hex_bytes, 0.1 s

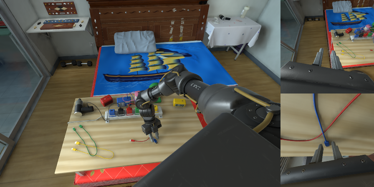R 91 817 359, 25 88 -40, 85 0 52, 28. L -568 453 162, -2 62 78, 97 19 -13, 25. Base. Head -35 48. Camera 1600, 0 74 67, 100 0 0

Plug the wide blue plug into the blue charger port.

803809818800800800BDB800800800800800800C4B800800800800800
